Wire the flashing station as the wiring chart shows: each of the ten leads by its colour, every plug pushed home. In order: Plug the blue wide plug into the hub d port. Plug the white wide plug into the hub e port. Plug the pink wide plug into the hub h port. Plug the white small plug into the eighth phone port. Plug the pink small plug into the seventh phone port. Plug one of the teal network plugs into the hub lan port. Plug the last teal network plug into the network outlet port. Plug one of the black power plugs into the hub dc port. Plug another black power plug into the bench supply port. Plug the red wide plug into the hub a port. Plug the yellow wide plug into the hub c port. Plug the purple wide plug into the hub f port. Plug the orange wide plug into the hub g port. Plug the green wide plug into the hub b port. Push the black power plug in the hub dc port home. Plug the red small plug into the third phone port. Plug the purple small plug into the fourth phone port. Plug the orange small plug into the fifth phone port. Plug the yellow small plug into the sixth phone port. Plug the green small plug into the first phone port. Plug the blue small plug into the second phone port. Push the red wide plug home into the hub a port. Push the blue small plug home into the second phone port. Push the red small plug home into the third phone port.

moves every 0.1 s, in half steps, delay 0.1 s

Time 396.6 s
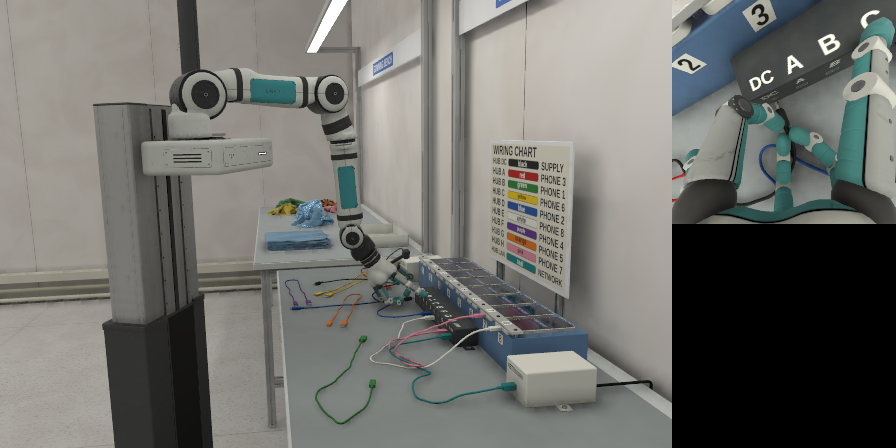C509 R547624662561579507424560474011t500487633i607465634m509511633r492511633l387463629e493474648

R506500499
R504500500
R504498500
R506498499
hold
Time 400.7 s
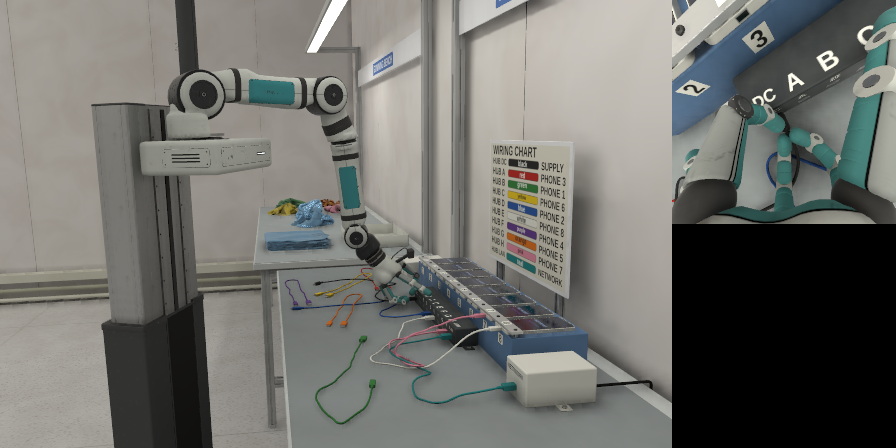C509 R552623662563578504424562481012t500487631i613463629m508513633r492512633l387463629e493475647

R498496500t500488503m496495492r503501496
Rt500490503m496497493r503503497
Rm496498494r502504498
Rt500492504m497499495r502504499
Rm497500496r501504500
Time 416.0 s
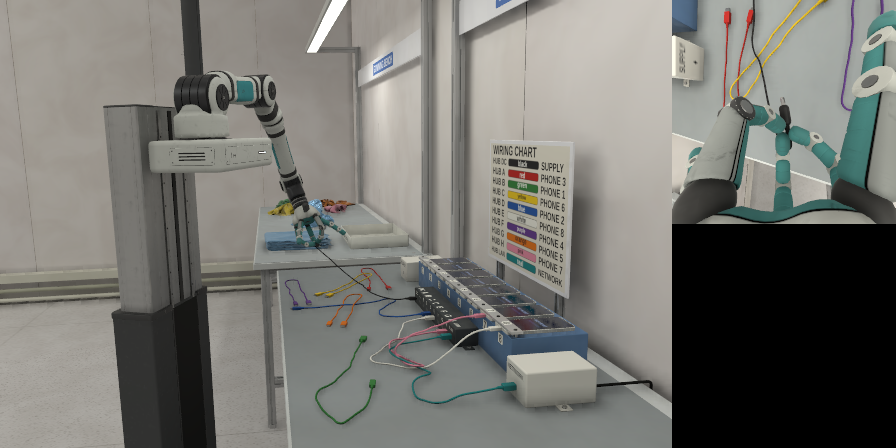C509 R479598751539586467434551555009t500489632i610464631m509511633r491509633l390465631e437466709

R524502502500454498500
R526504499500454498500
R534508495500454498500
R546516481500454496500
R555526470502456496500
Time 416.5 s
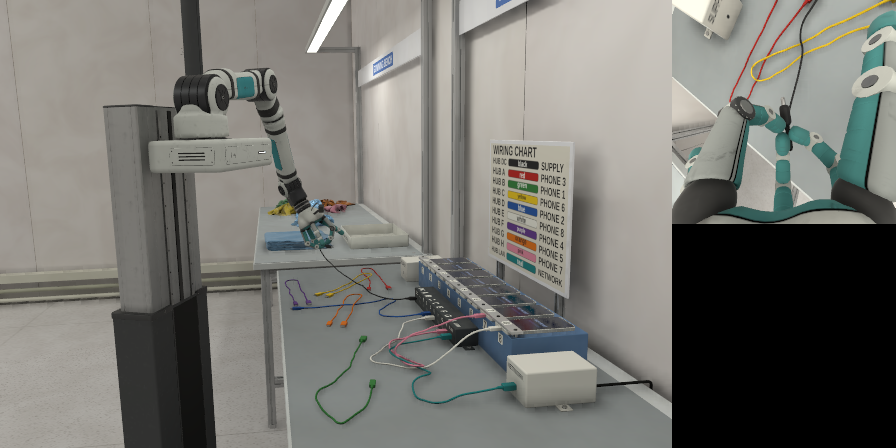C509 R488600752551585486418553520009t500489632i610464631m509511633r491509633l390465631e439461708

R563532462502460498500
R564534458500464498500
R566534455502466496500
R566532457502468496500
R569530463502474498500
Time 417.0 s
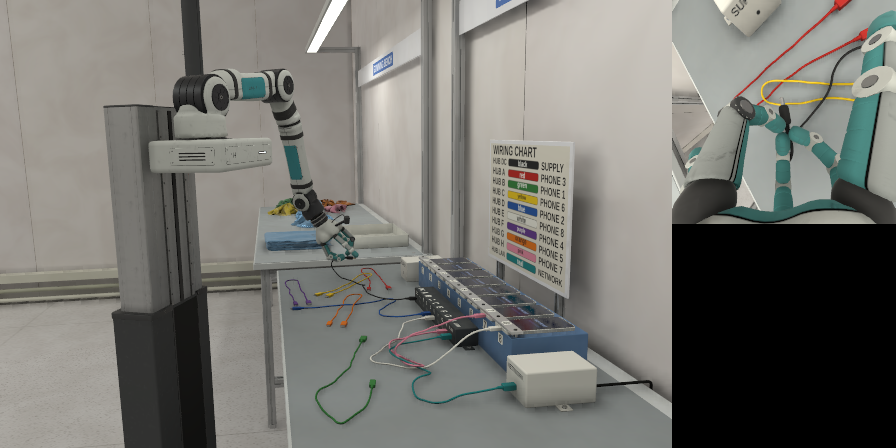C509 R508610741555583508418555487009t500489632i610464631m509511633r492509633l390465631e455464702

R575526471502480498500
R578524476502484498500t500498501i502500498m499500500r501502500l497499498
R577520484502490496500
R569516489502494496500t500498500
R560514494m498499499
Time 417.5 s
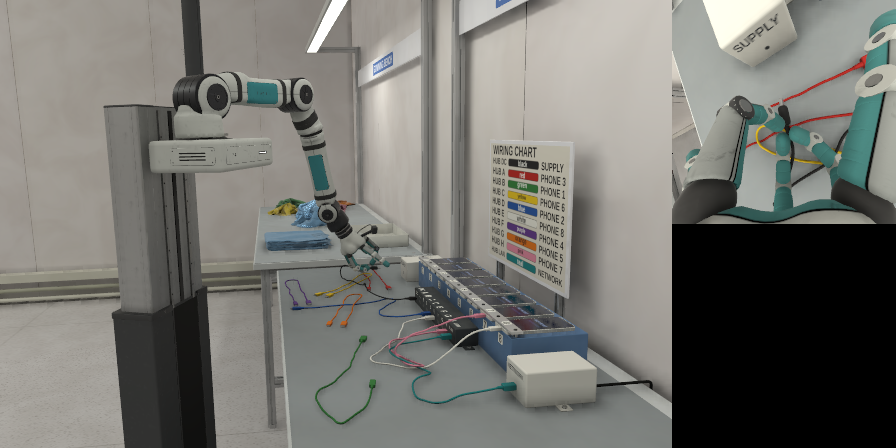C509 R527617736555582515421557477011t500487633i612464630m509511633r491510633l387464629e467470695

R550514497
R542514500r502501499
R539512504500498500500m498498498
R526508503r503501499
R510502499
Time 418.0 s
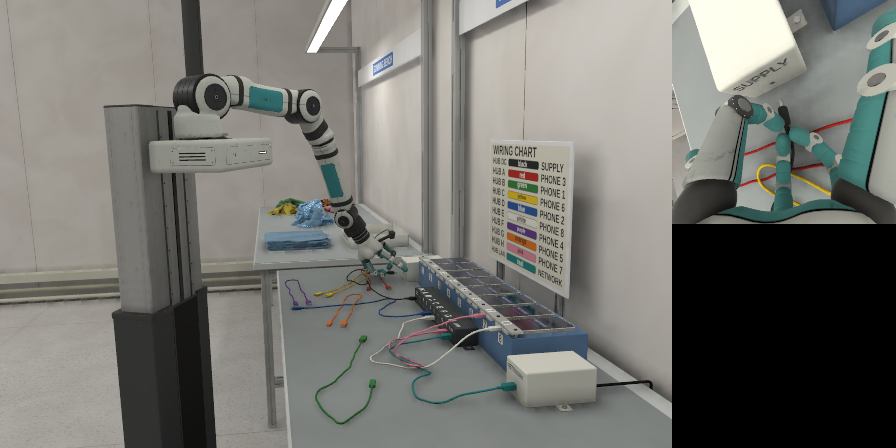C509 R540621736555582516421557476011t500487632i612464629m508511633r491510633l387464629e473479690

R500498498
hold
hold
R502498500502496498500r503501499
R506498499502492498500m497498497r504501499
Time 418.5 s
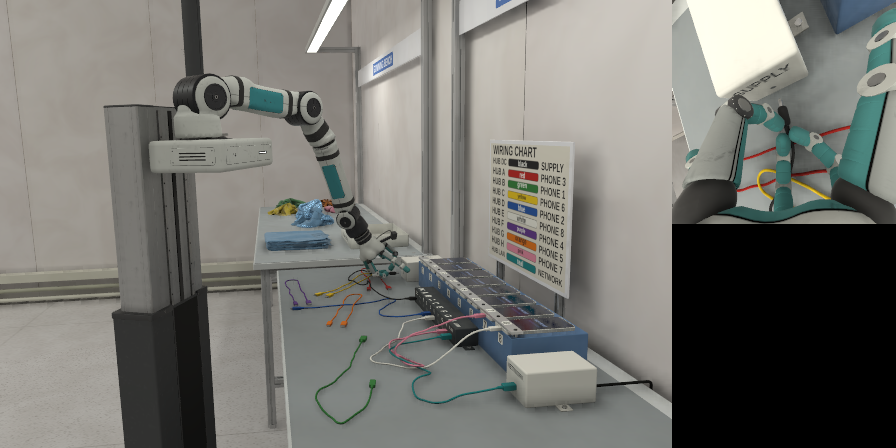C509 R541622737555582517422557476011t500487632i612464629m508511633r491510633l387464629e473481689

R508500499500492498500
R508498499500492498500m497497497
R504498498
hold
Rr504502500
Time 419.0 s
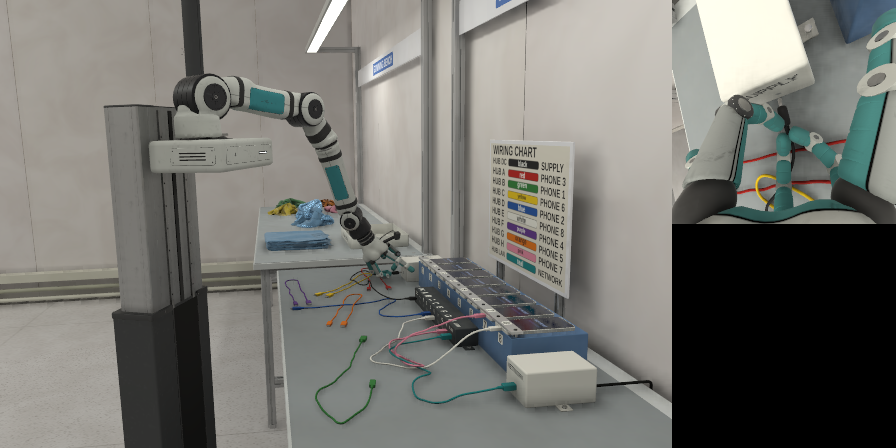C509 R544622737555581520424558471011t500487632i612464629m509511633r492510632l387464629e475482688

hold
Rm496497498
hold
hold
hold
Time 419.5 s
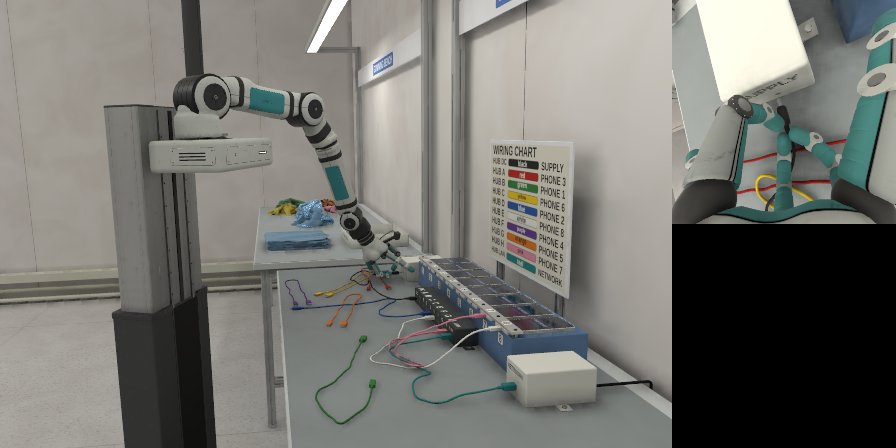C509 R544622737555581520424558471011t500487632i612464629m509511633r492511633l387464629e475482688

hold
Rm495497497r504502499
hold
Rm495497496
hold
hold
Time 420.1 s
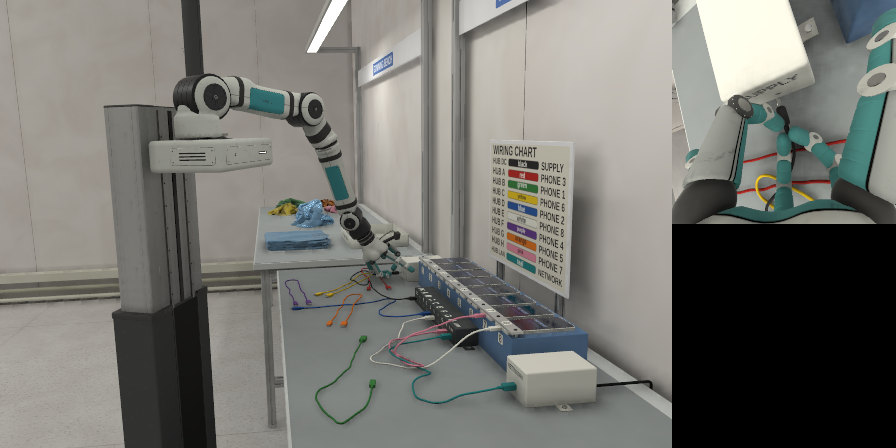C509 R544622737555581520424558471011t500487632i612464629m508511633r492511633l387464629e475482688

Rr504502498
hold
R500496496
R503496494
R503496494502500498500
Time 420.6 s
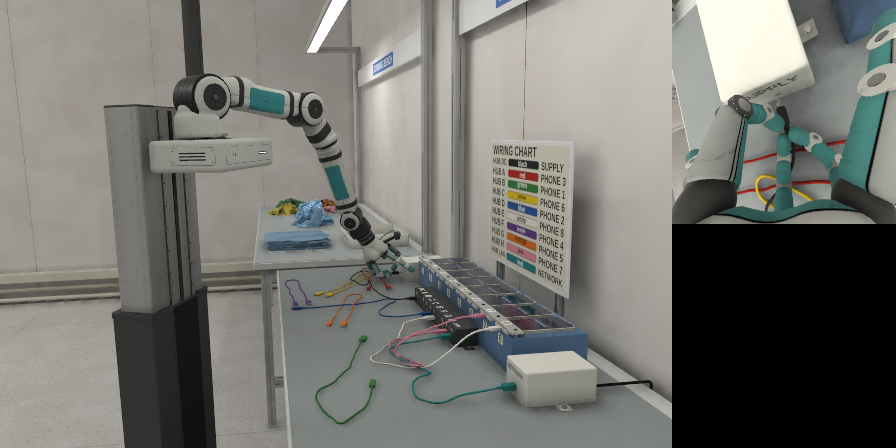C509 R544622737555581520424558471011t500487632i612464629m508511633r492511632l387464629e475482688

R502498496r505501499
R502498498m495497496
R504498500
hold
R502496498t500501501
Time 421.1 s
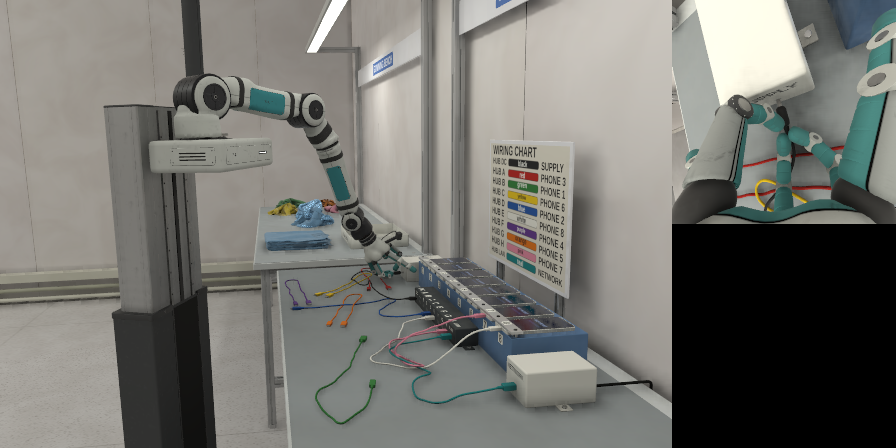C509 R545622737555581521424559472011t500487632i612464629m508511633r492511633l387464629e475482687

R502496498
hold
Rt500500501
Rm495495495r505500498
hold
R502496498500502498500t500499501
hold
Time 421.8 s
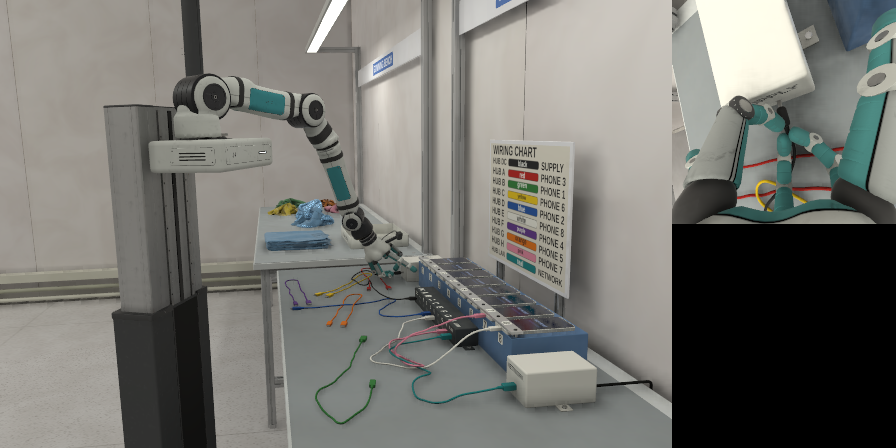C509 R546622737555581521424559472011t500488633i612464629m508512633r492512633l387464629e476483687

R504496498502504498500r505499498
R504494498502506496500t500499500
R506494497502506496500m495494495r506499498
R506496499502506496500
R508494499502508496500m495494494
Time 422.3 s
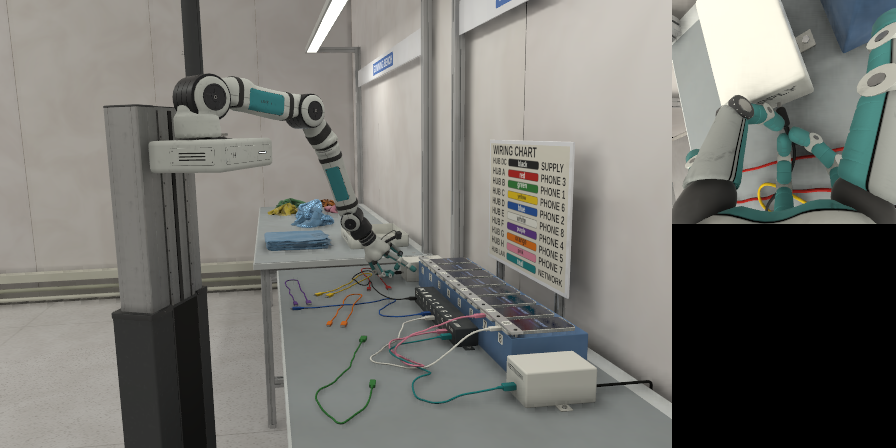C509 R546622736558579519425561475012t500487633i612464629m508512633r492511633l387464629e475483688

R508494499502506496500
R508496499r506498498
R508496499500502498500
hold
Rm494493494
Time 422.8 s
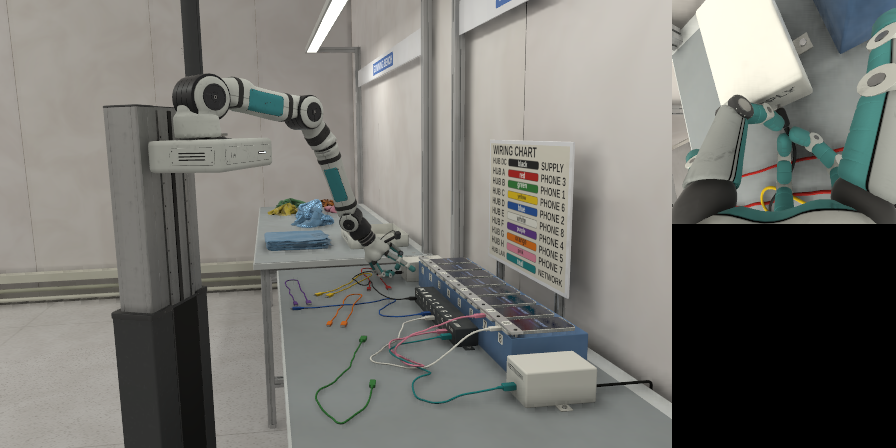C509 R547621737560578517425562478012t500486633i612464629m508512633r492512633l387464629e474484688

hold
R508496497502504496500
R510496497503508494500r506497498
R510496499503512492500t500501500
R510494499503514488500
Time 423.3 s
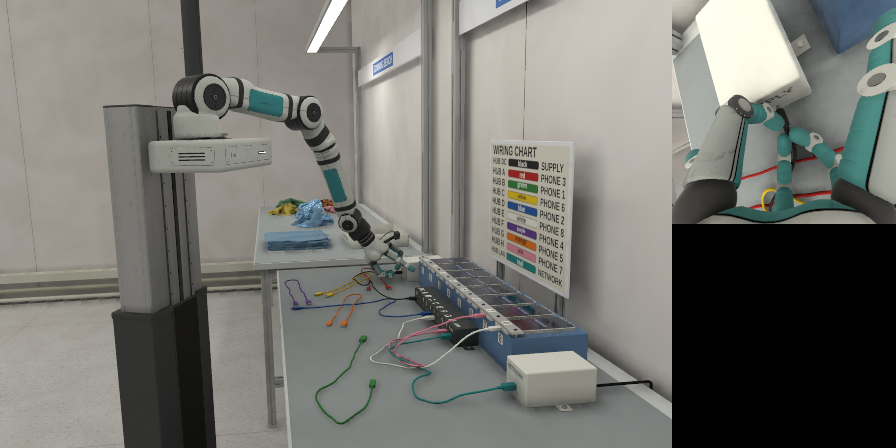C509 R547621736562577515425564482012t500486633i612464629m508511633r492512633l387464629e473485689

R512492499503510488500m493493494
R514494501501504490500m493493494
R516494500501502492500
R520492500
R524490502m492493494
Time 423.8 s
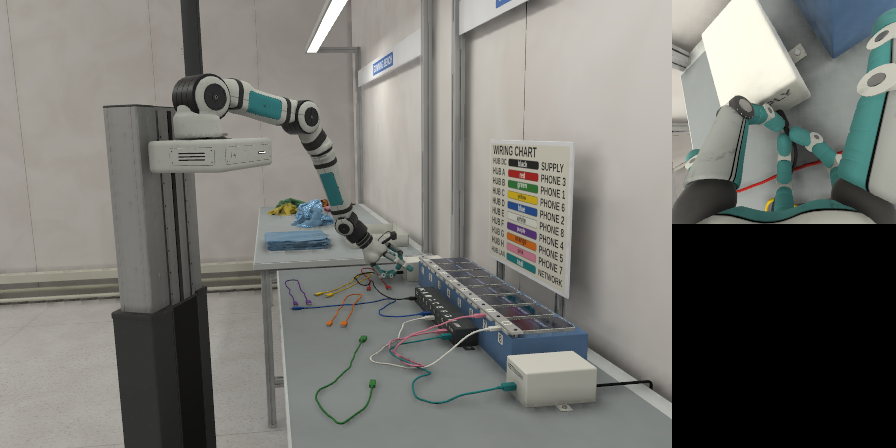C509 R548621736569572512429570487011t500487633i612464629m509511633r492511633l387464629e472488690

R526490501t500499500m492492493r506496497
R526492501
R526494501t500497501
R526496501t500496502m492491493
Rr507495496
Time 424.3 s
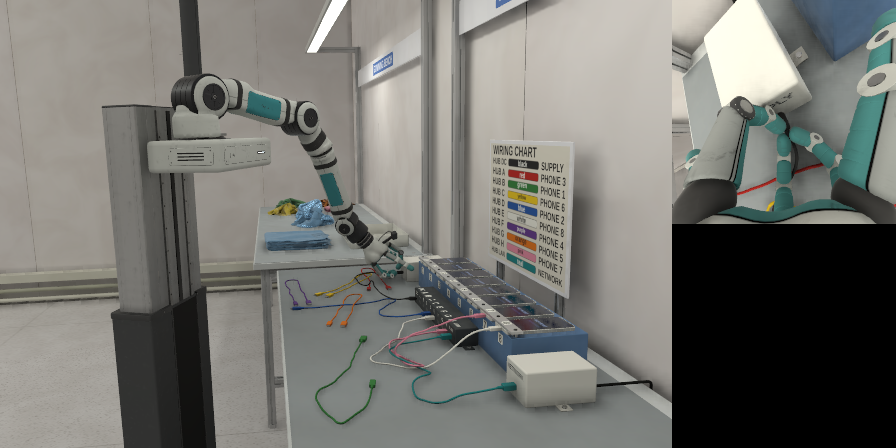C509 R549621736569571512430570487011t500489631i612464629m508512633r491512633l387464629e472488690

R526496501t500495503m492491493
Rt500495504
Rt500494504m492491493
Rr508495496
R524494502t500491504m493492493r507497496
R512496501t500486504m495496494r504500496
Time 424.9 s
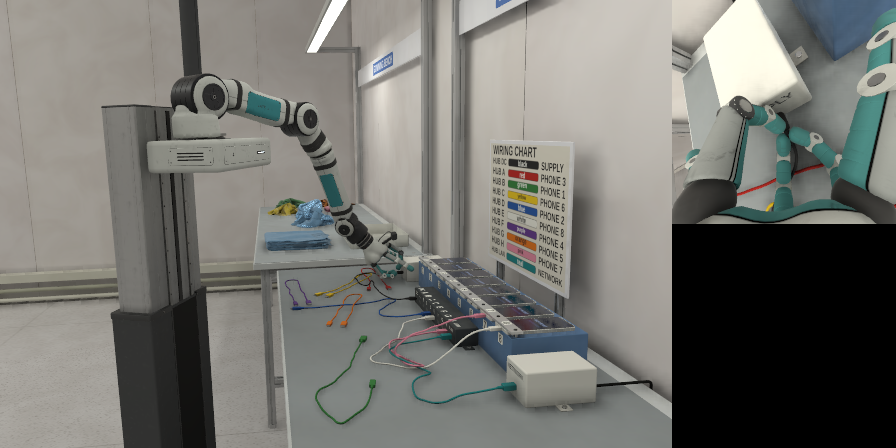C509 R549621736569571512430570487010t500489631i612464629m508511632r491511633l387464629e472489690

R498498498t500484504m497498494r503503496
R498494498t500483505m497500495r502504497
Rt500484506m498502497r502506499
Rt500485506m498502498r501505500
Rm499503499r501505501
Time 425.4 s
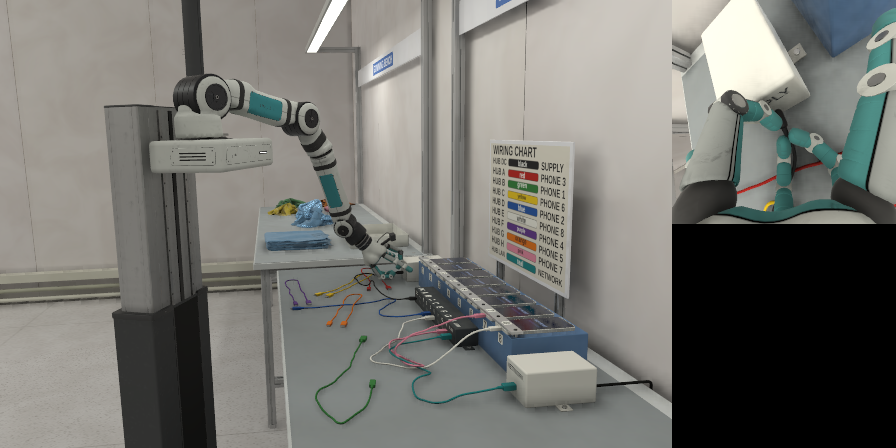C509 R548622736570571512430571488015t500482630i612464629m508511629r491512630l387464629e471488690

Rt500486506m500503500r500505501
Rm501503502r500504502
Rt500488507m502503503r499504502
Rt500485506m504506503r497506502
R514488501t500483505m506508502r495507501
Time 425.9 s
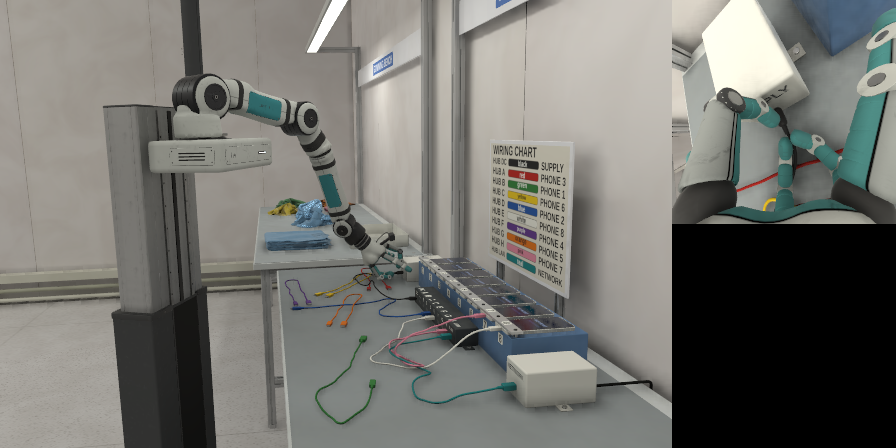C509 R547622736570570512431571488022t500479631i612464629m509514630r490517631l387464629e471488690

R518486502t500483505m505505502r495507501
Rt500483505r495505501
R518486502t500482507
Rr497502501
Rt500481507r498500500
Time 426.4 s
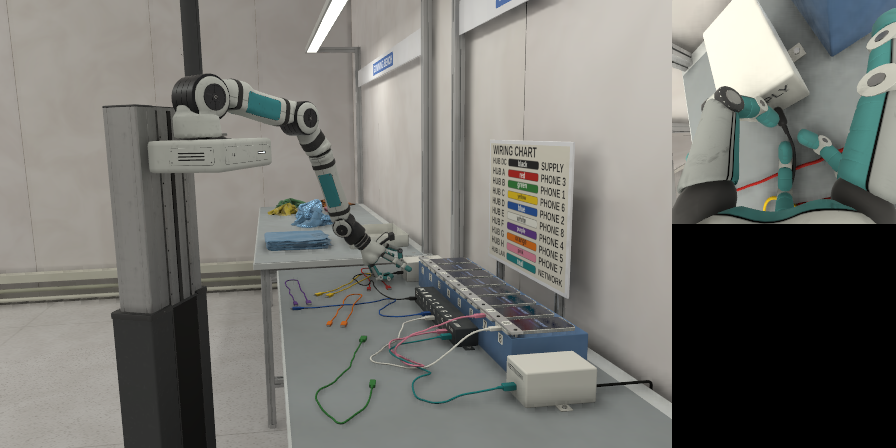C509 R547621736570570512431571487034t500477630i612464629m515520633r485523633l387464629e471488690

hold
Rt500481508r500499500
Rr501498500
Rr502497500
Rt500488507
Rt500489507
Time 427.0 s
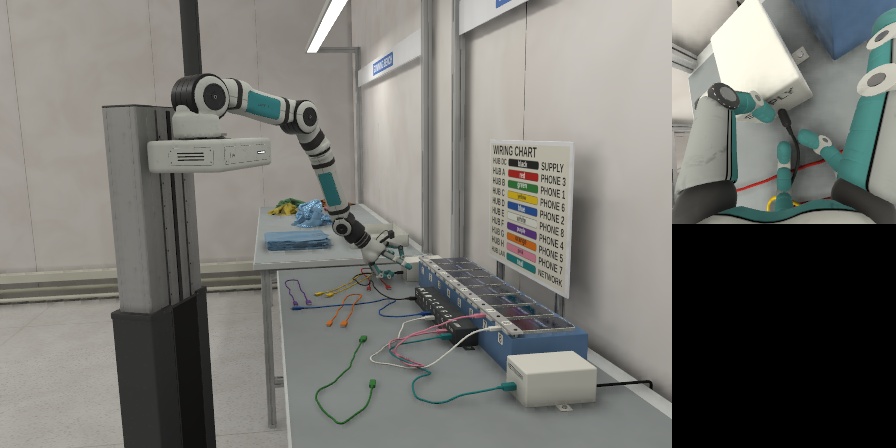C509 R547620737571569512432572488038t500471632i612464629m515520633r484522633l387464629e471487691

R516498496t500490507
R514496497t500491507
R514494497t500492507
R512490497t500492507
R510482497t500492507
R506474495
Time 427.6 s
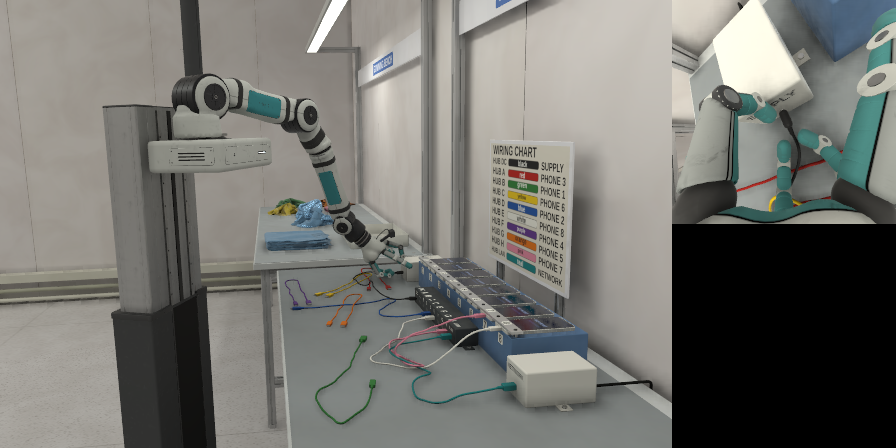C509 R548619737571570512431572488036t500473633i612464629m515520633r485520633l387464629e471486691

R495470494t500494504
R483470494
R471472493t500504498
R469476493t500508495
R482486496t500508495
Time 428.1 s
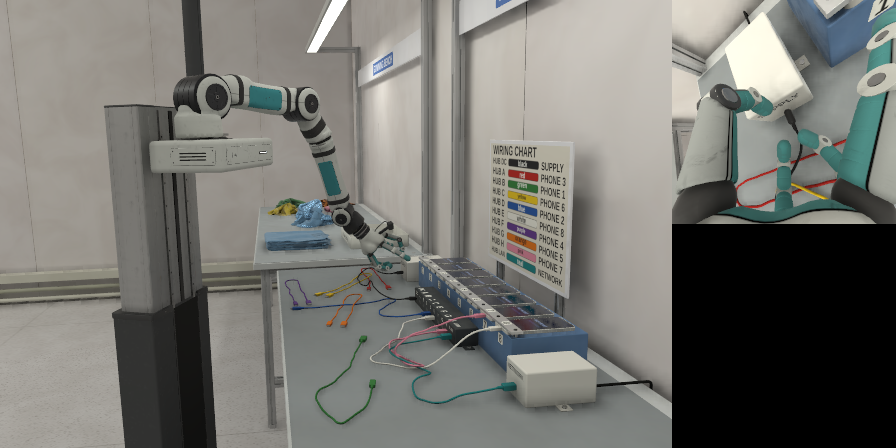C509 R544611736570571512430571488039t500468638i612464629m515520633r485520633l387464629e470475692

Rt500505496
hold
hold
R483490492499512506500t500502500m499498500r501498500
R470482485499524514500t500502499i500500501m499498499r501498499l501500500
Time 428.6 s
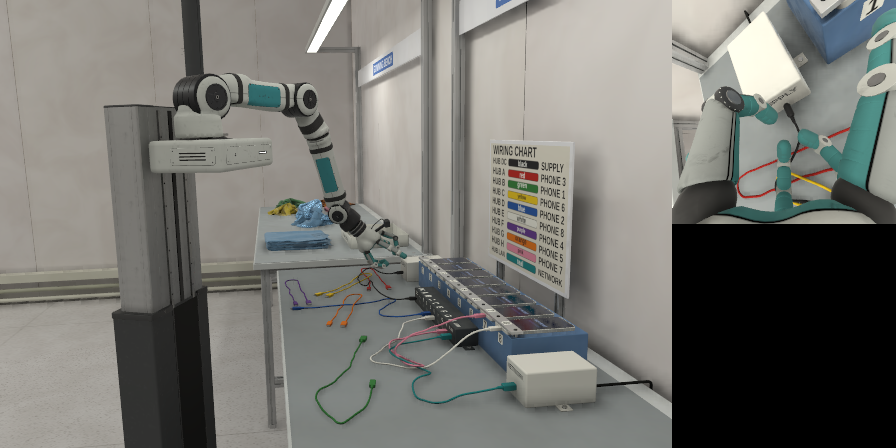C509 R543610736570571512430571488034t500475633i612464629m515520633r485520633l387464629e470474692

R466478485500528516500t500501500i501500500m499499500r501499500l500499500
R468482485498526516500t500501499m499499499r501499499l500500499
R468484483498526516500t500504498i496501503m498497498r502497498l503501503
R470484483500528516500t500501500i499500500m500499500r500500501l499500500
R474492476496534517500i502499498m500500501r500500501
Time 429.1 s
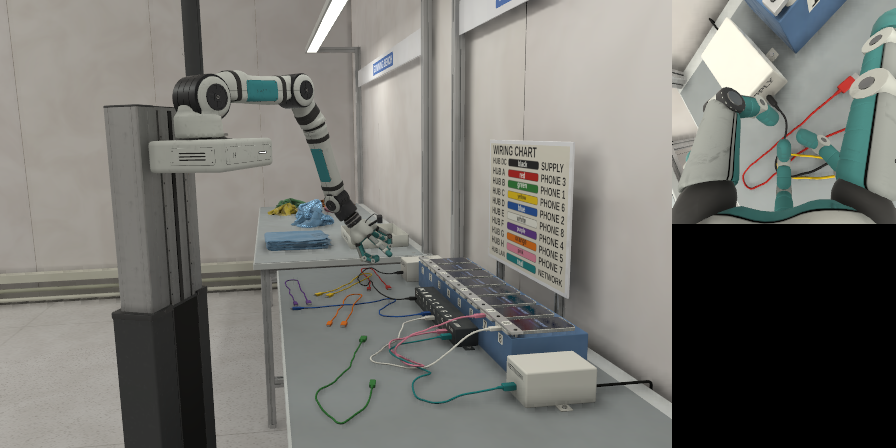C509 R534606731558581494419559508028t500478631i610465632m513518631r487518631l389464630e467465694

R475500468492540517500i504499496
R472506463490546521500t500499501
R472508459488552523500i503499497
R471510455491556527500
R471512453493560529500
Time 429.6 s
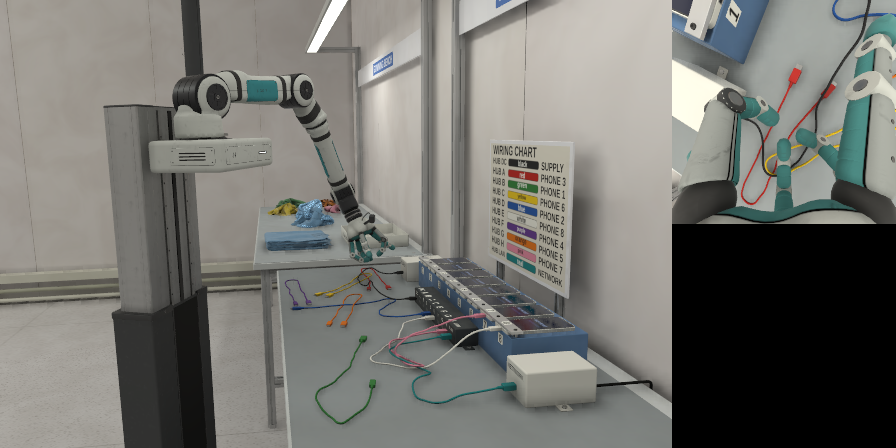C509 R527607722537588470419547535029t500478633i609465632m513518633r487518633l388464630e468468694

R473512452495560529500
R473512450499560528500
R473514452501558528500
R476518456502554524500
R481524466504542518500
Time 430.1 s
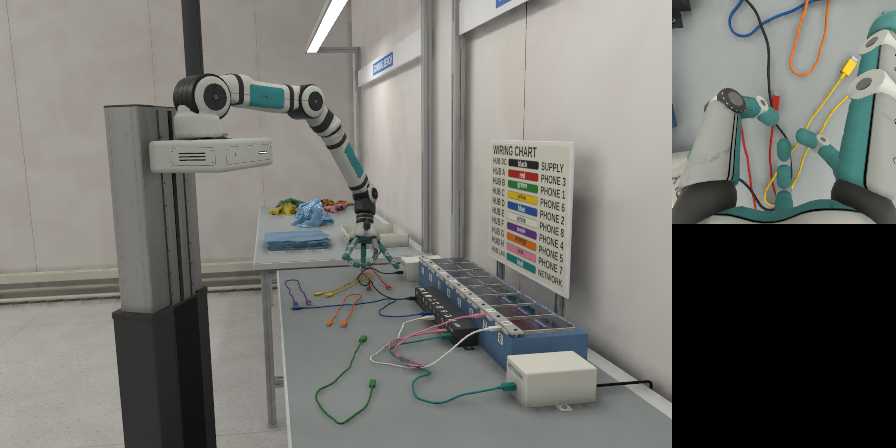C509 R518611710491591459440528575029t500477633i611464631m513518633r487518633l388464630e476477687

R490532481503522510500
R495534492
R496528496
R492518497
R482506496
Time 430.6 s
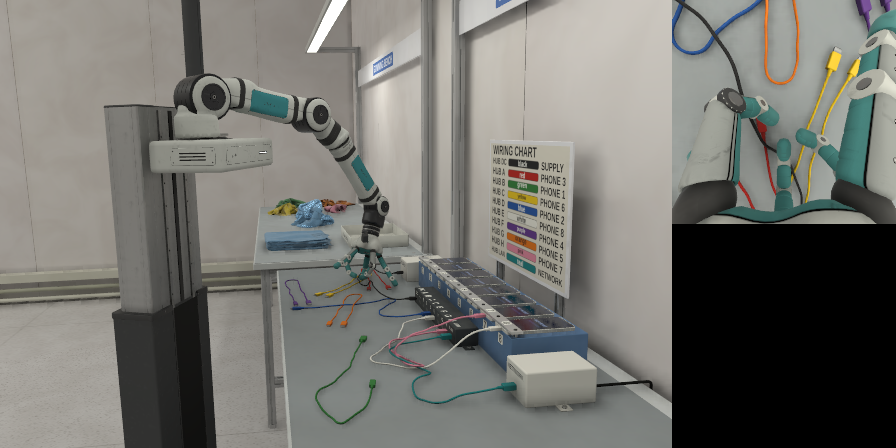C509 R515619705476590464454522586029t500477633i611464631m513518633r487518633l388464630e479487682

R471500493
R467498493l499500499
R476488496
R494472499
R514462503499506494500
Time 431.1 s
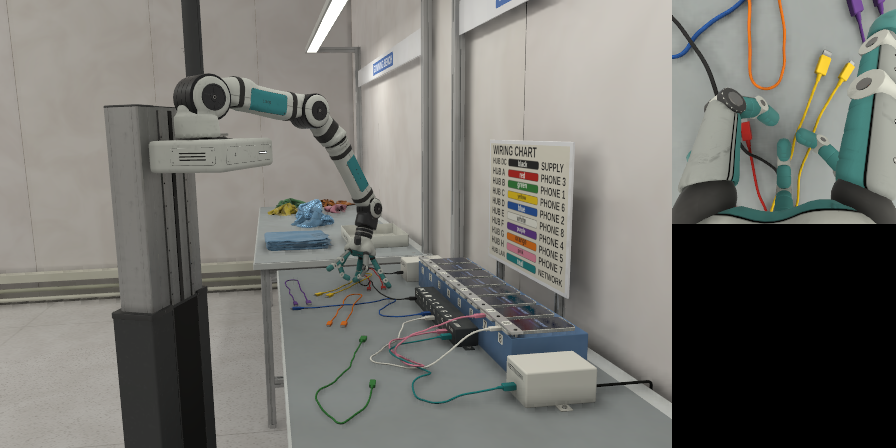C509 R509619704476590464454522586029t500477633i611464631m513518633r487518633l388464630e479481684

R533464509498516484500
R548470515498522476500
R556474519497526472500
R560476520495528468500
R560476520493530469500
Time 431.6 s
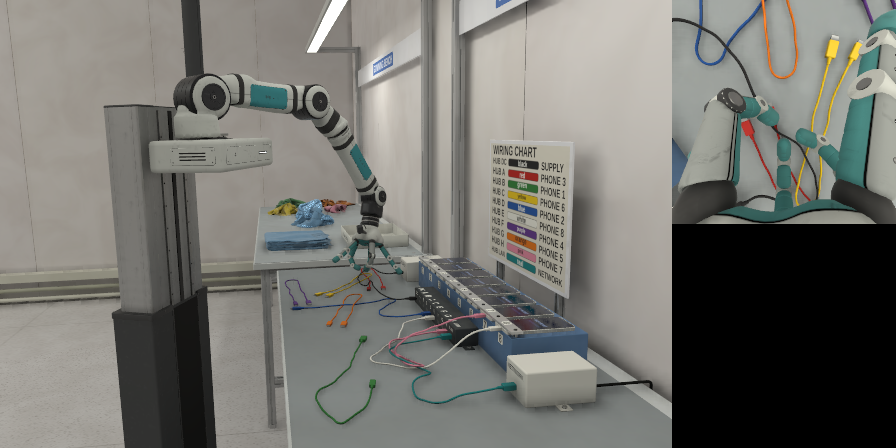C509 R520612708485593465473530591029t500477633i611464631m513518633r487518633l389464631e479477684

R552478519493526473500
R540482514494520478500
R525488508494514484500
hold
R498498498500502498500
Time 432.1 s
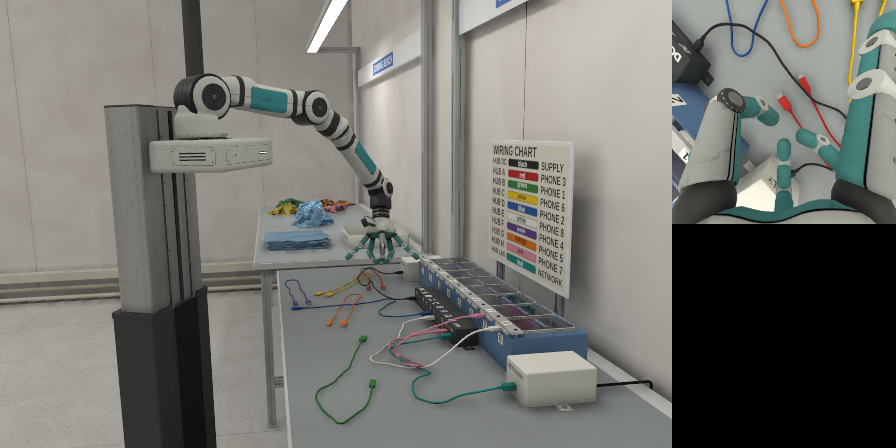C509 R534607712499592461501539592029t500477633i611464631m513518633r487518633l389464631e479481684

hold
R498496498
hold
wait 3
R495514494500498500500
R497534488500496500500
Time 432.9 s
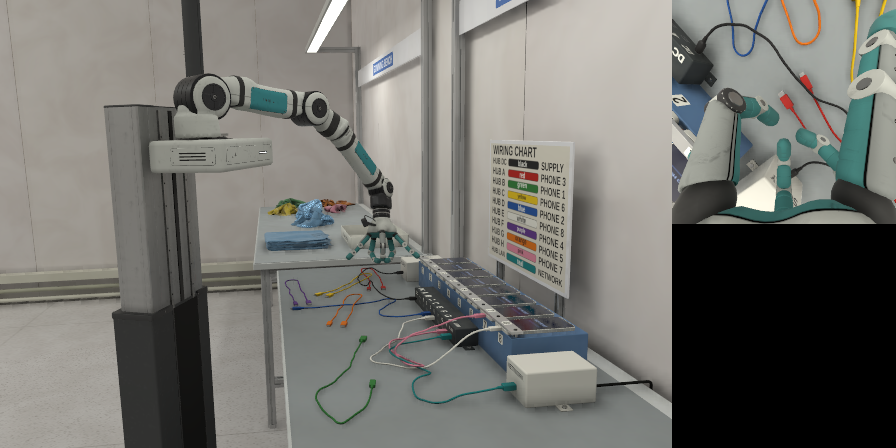C509 R534607712499592461502539592029t500477633i611464631m513518633r487518633l389464631e479481684

R496544484
R496546482500496498500
R496546484
R497542488502498500500
R497532490
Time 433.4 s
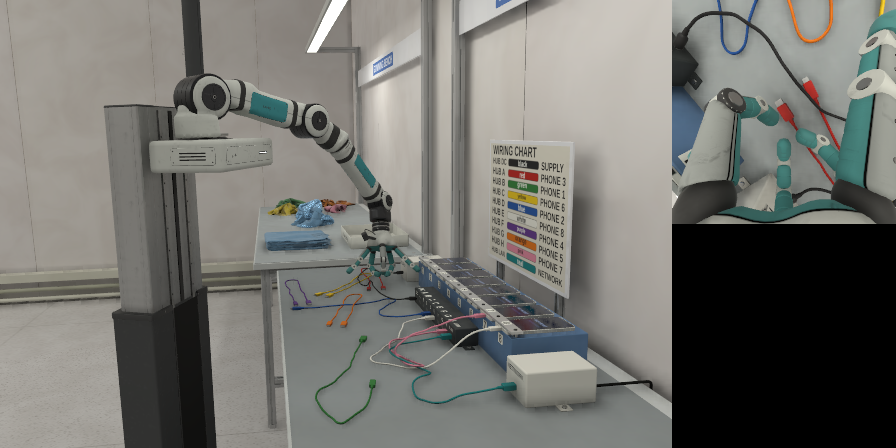C509 R534619709500592460499540592029t500477633i611464631m513518633r487518633l389464631e478492683

R497522494500498500500
R496518496
R496518498
R498510498
hold
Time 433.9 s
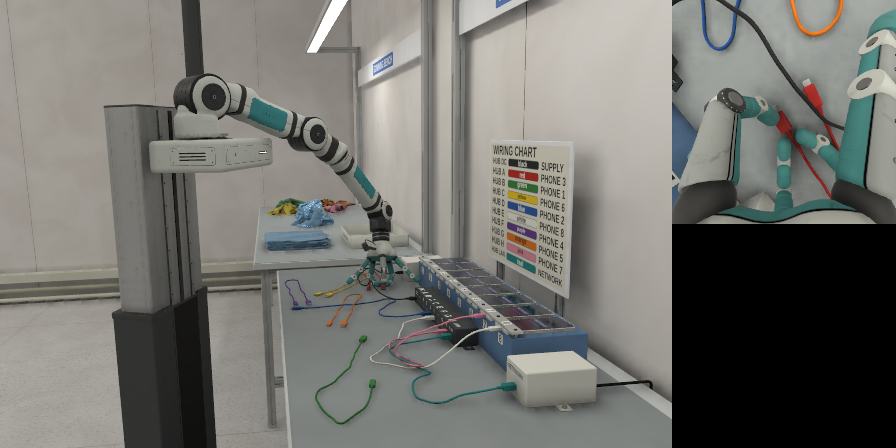C509 R534626708500592461498539592028t500477633i611464631m514517632r487517632l389464631e477501681

Rm500502501r499502501
Rm500503501r499503502
Rt500502500m498501501r500501502
Rt500505500m496497501r503498501
Rt500509500m494495501r505495501
Rt500506500m494495500r505495500
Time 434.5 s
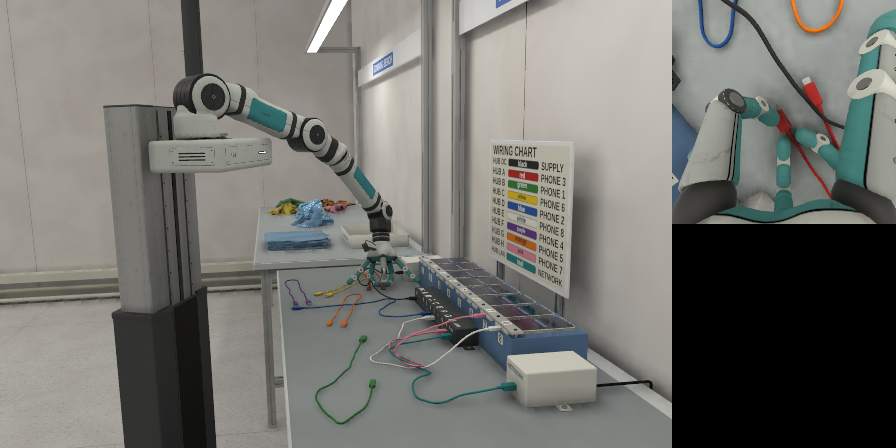C509 R534626708501592462498538592026t500479633i611464631m514516633r487516632l389464631e477501681

Rt500502498i500500499m497499498r502498498l499500499
Rt500503498i497501502m497497498r503497498l503501502
Rt500503498i495502504m497498498l505502504
Ri496501504l506502505
Ri498501502
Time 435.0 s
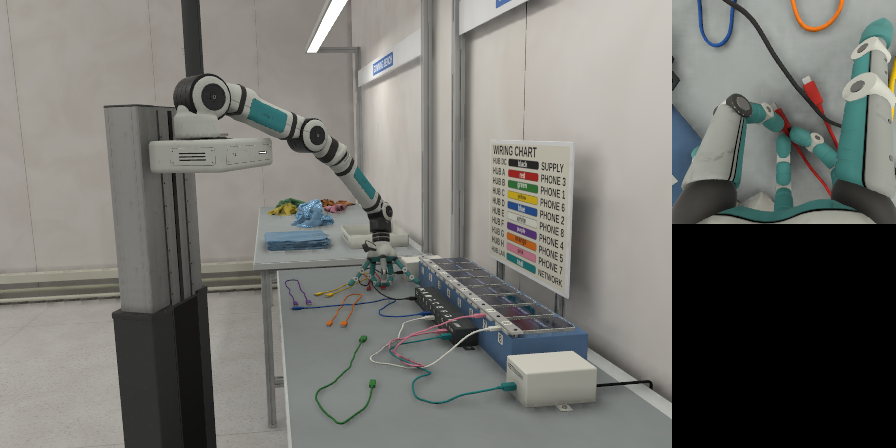C509 R534627708501592461498539592012t500487631i606466636m509511632r491511632l394466635e477501681

Rt500501500i499500500m498499499l501500501
Ri499500501r502499499
Ri498500501m498499499
Ri496501503
R495502494t500501500i497501502r503498499
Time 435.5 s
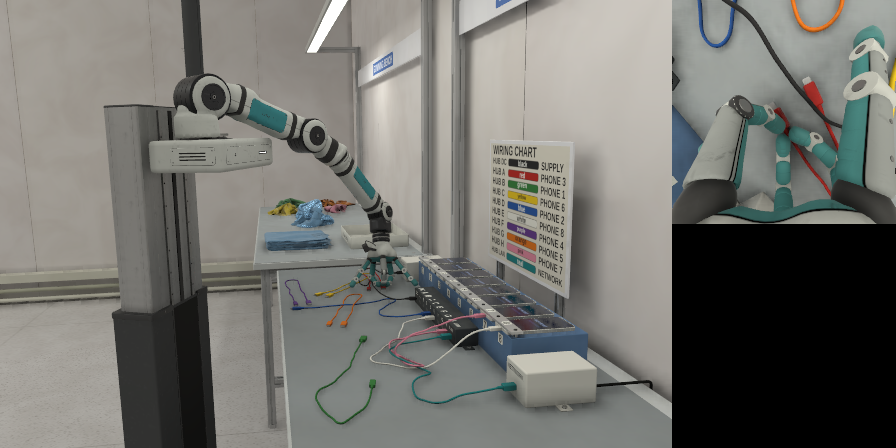C509 R534627708501592461498539592010t500488631i602467638m509511632r491511632l398467638e477501681

Ri497501502
R495502494i499500500m498499499
Ri499501500
Ri498501501m497499499
Ri496501502
Ri495501503
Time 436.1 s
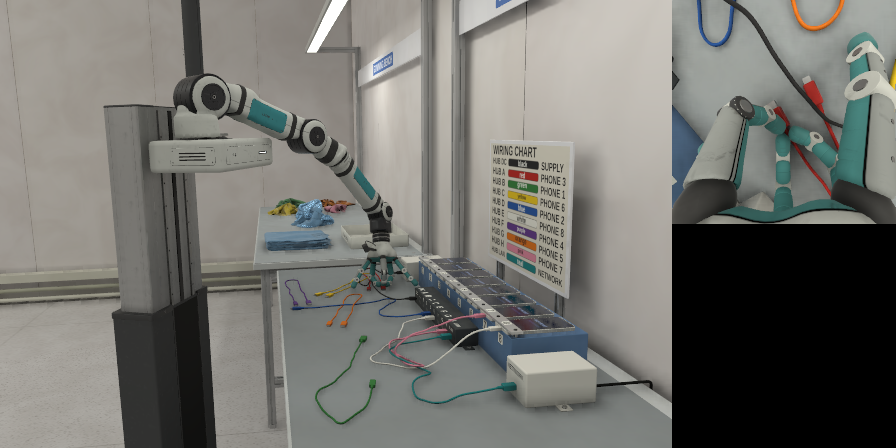C509 R534627708501592461498539592008t500489630i598468641m509510632r491509632l398467638e477502681

Ri496501502
Rt500501500
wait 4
Rm497499499
hold
hold
R495494492r503498499
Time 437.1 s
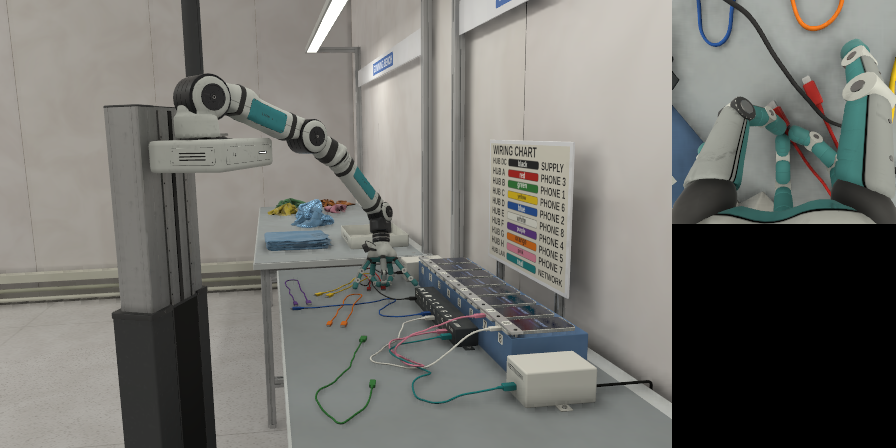C509 R534627708501592461498539592008t500490630i593469643m509509632r491509632l398467638e477502681

R493486493
R489478493498496498500
R483474490496490498500t500501500m497498498
R476466484494484499500
R470462481492480501500
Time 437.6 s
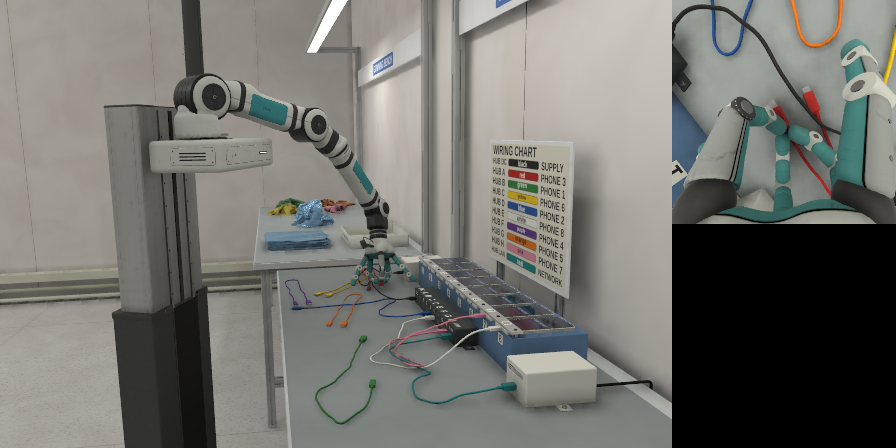C509 R532623706503591459494541591007t500491630i593469643m509509632r491509632l398467638e478493683

R470464483492482501500
R476472484494486499500m496498498r503498498
R485484489496492498500
hold
Rr504499498
